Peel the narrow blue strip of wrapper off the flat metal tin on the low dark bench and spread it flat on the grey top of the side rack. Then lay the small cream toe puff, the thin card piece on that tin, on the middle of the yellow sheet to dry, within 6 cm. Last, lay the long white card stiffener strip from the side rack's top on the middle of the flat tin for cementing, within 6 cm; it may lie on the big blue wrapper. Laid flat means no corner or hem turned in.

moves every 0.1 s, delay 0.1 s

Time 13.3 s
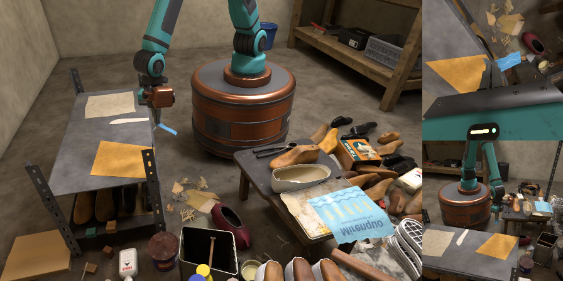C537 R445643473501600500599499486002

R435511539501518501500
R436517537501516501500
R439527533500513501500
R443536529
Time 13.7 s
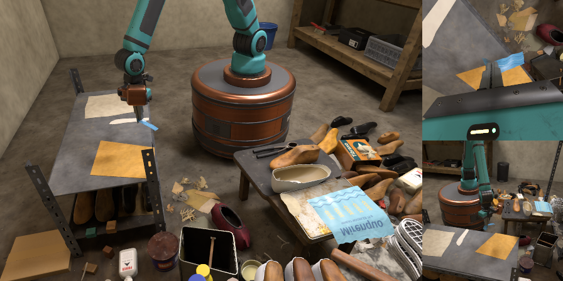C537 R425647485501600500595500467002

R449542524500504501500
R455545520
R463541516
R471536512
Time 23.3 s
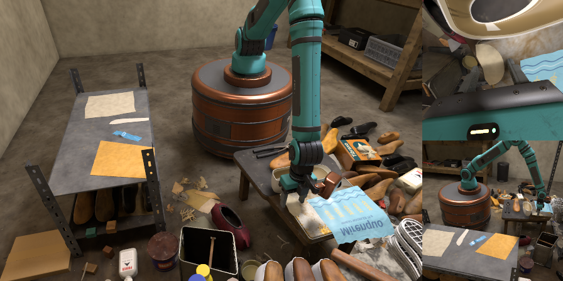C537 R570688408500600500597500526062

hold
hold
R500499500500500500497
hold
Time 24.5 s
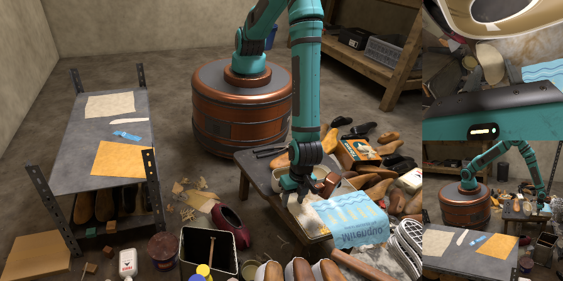C537 R570689408500600500597500526050

R500499500499500500509
hold
hold
R500499501500500500500
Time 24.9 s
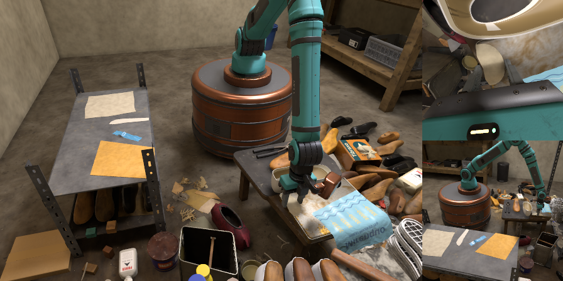C537 R570689408500600500597500526050

hold
hold
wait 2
R500493500
R500486500
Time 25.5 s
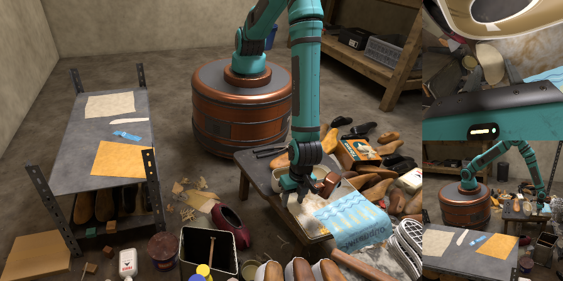C537 R570689408500600500597500526051

R498475501
R495465502
R490453503500504500500
R486443505500507500500
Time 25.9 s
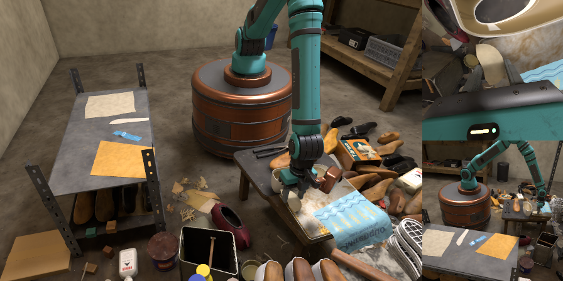C537 R569681409500600500597500526051

R478438509500511500500
R469438514500513500500
R458446521500514500500
R450456529501515500500
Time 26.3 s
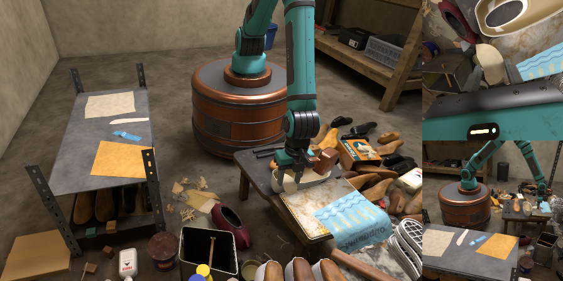C537 R562663411501600500599500515051

R443466534501516501500
R439474537501517501500
R437479539500518501500
R436484540500518501500
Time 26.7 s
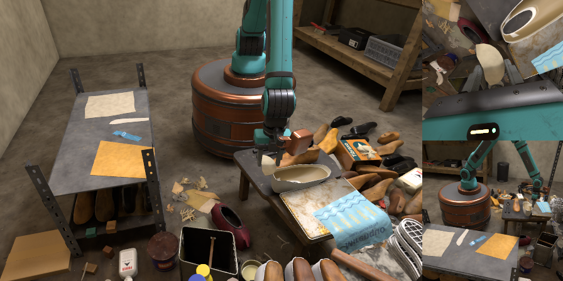C537 R544652422501600500600499497051

R436487541500519501500
R436489541500519501500
R436492541500520501500
R436492541500520500500
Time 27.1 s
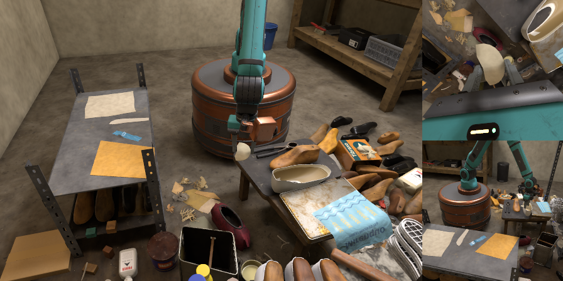C537 R526649433500600500598499479051

R435494540501521500500
R434494539501521501500
R432494536501521501500
R431494534500520501500
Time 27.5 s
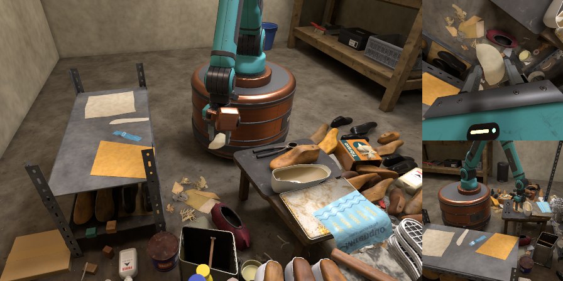C537 R504647446501600500590499455051

R430494531500520501500
R429494528500520501500
R427494523500520501500
R426493518500519501500
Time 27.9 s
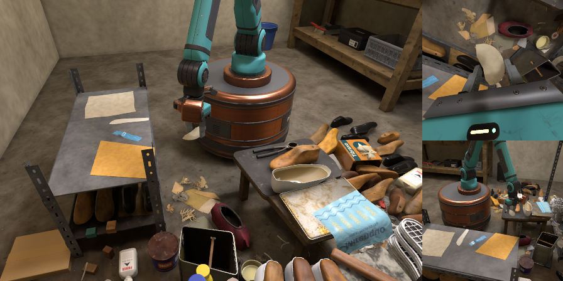C537 R482645456501600500578499437051

R424493511500519501500
R424494504501518501500
R424495494500517501500
R425498486500516501500
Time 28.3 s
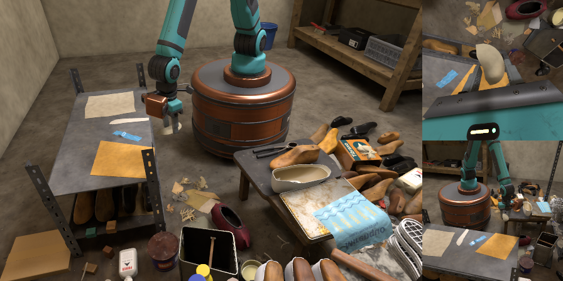C537 R458644460501600500563499422051

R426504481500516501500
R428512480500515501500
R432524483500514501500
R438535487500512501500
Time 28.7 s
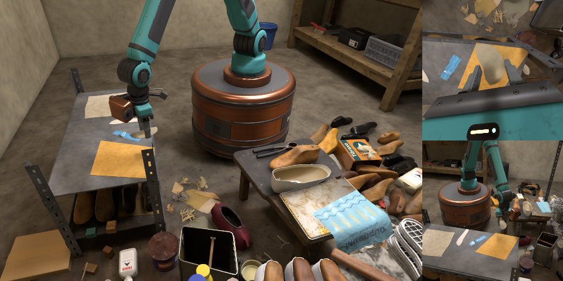C537 R438645455501600500550500414051

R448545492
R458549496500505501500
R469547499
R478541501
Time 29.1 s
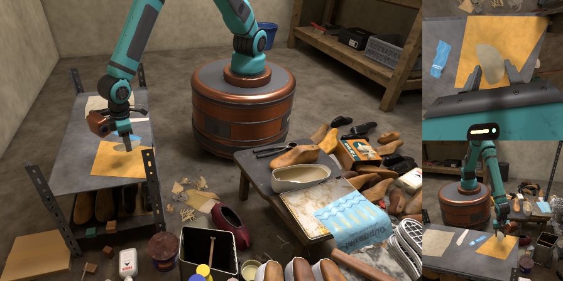C537 R419659452500600501541500409051

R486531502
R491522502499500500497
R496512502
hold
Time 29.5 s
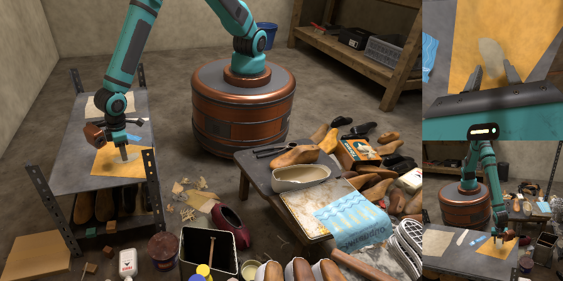C537 R414669452500600500540500408046

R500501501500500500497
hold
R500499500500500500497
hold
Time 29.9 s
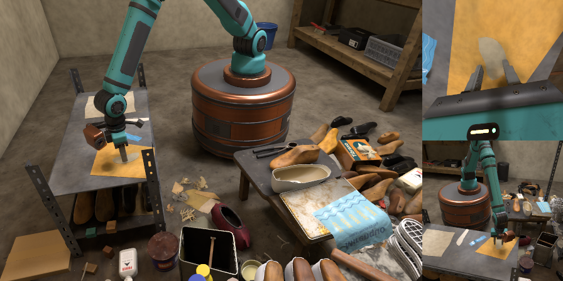C537 R414671452500600500540500408040

R500498501500500500522
hold
hold
hold
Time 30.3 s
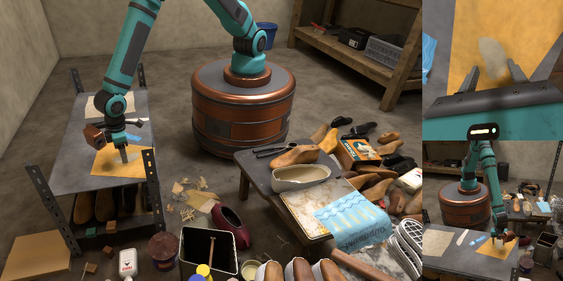C537 R414670452501600500540500408062

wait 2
R500490503
R499482508
R495474519500502500500
R492472531500503500497
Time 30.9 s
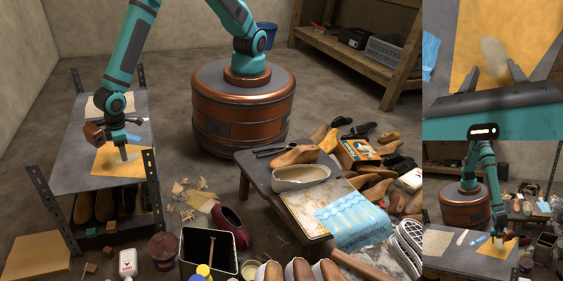C537 R414669453500600500540500408062

R488474547500504500500
R484478560500505500497
R482484569500506500500
R480490574500507500500
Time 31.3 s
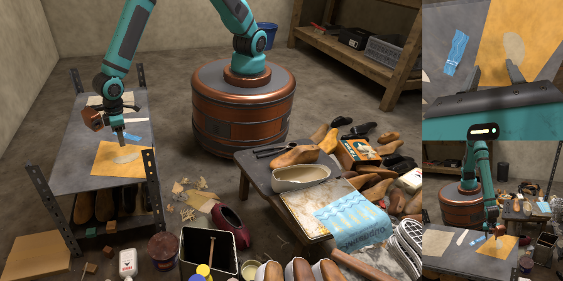C537 R410660468501600500536500407056

R480495575500507501500
R480499576500507501497
R480503576500506500500
R480507575501506500500
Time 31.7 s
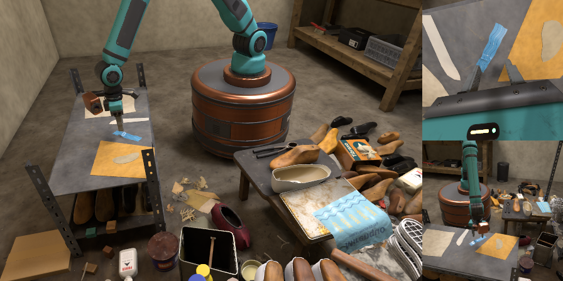C537 R404659488500600500529499404053

R481511571501506500500
R483514564501506501500
R486518553
R490521541500503500500
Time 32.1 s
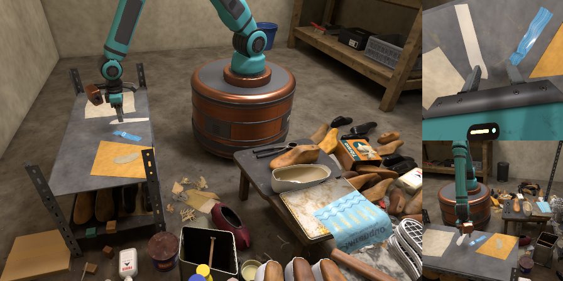C537 R398663513500600500522500403053

R493520527500502500500
R496516517
R499510508
hold
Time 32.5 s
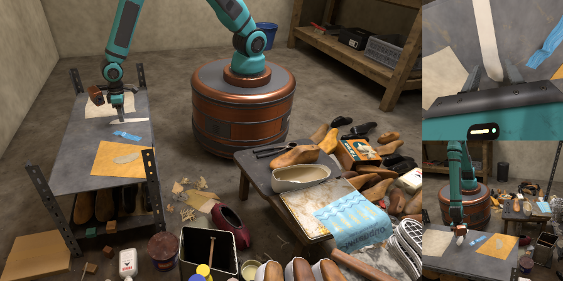C537 R395669521500600500520500402053

hold
hold
R500499501
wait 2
R501501500
R502504500
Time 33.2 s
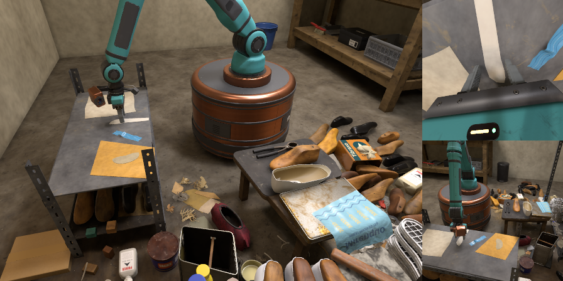C537 R395670522500600500520500402053

R502506500500501500500
R501506501
R501505501
hold
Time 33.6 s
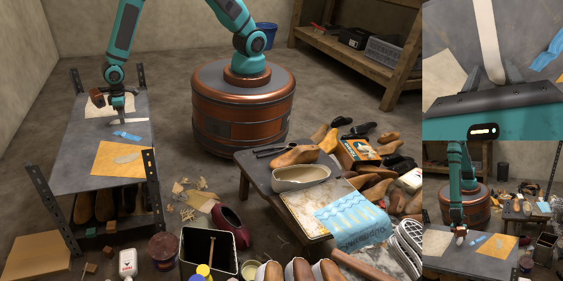C537 R396672522500600500520500402053

hold
R500500500
R500500500500500500497
hold
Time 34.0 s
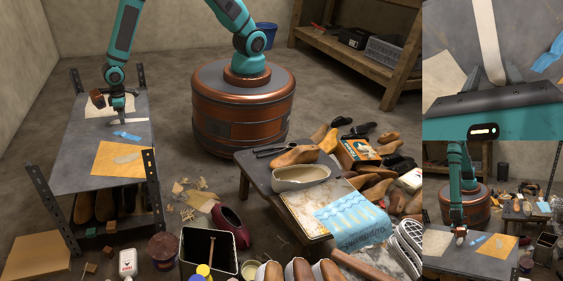C537 R396673522500600500519500402053

R500499500500500500497
hold
R500499501500500500497
hold
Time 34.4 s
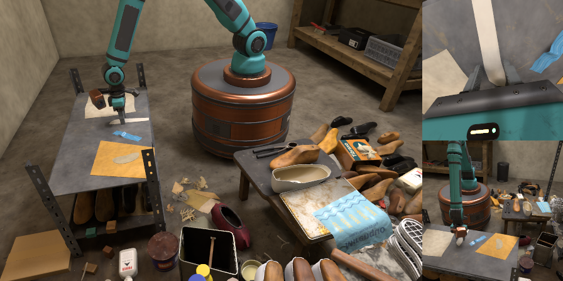C537 R396673522500600500519500402047

R500499501500500501497
hold
R501499500500500500497
hold
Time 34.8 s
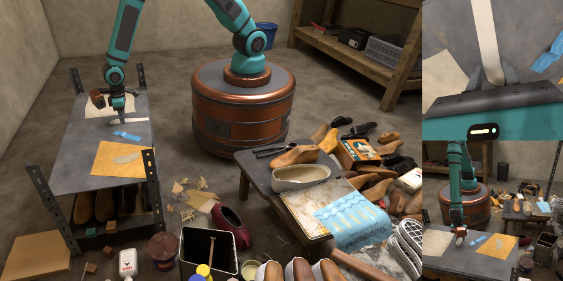C537 R396673522500600500519500402042

hold
R500499501500500500496
R500499501500500500509
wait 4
R502494499
R504488498
R509478495
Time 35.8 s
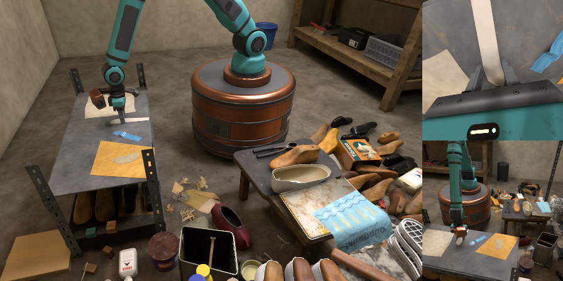C537 R396673522500600500519500402041

R515471492
R526466485
R537465479
R548469473
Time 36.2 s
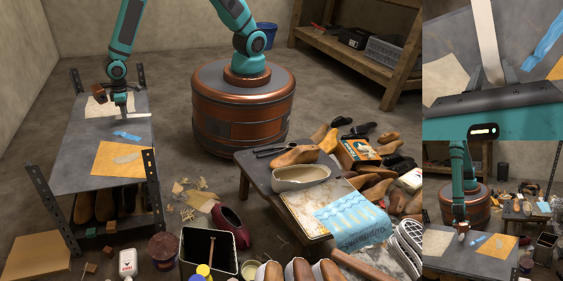C537 R400666520500600500519500402041

R557474469500499500500
R561480466
R563485464
R565489464
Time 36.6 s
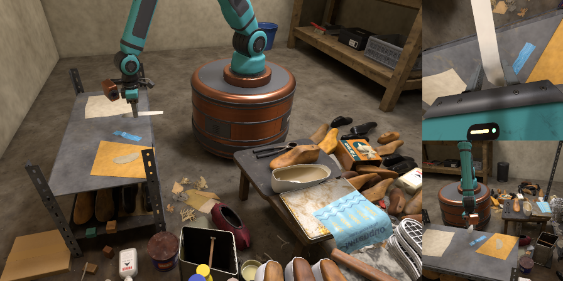C537 R416657510500600501520501402041

R565492463499499499500
R566495464
R565497463
R565499463499499500500
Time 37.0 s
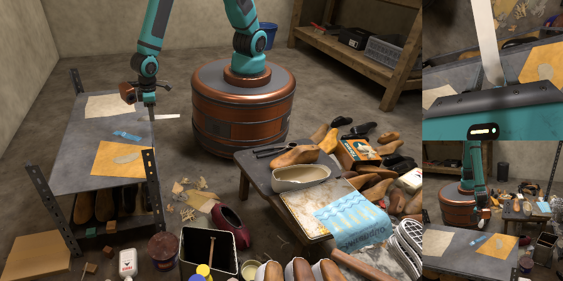C537 R438654497500600500521500402041

R566500463
R566500463
R566500463500499499500
R566500463500499499500
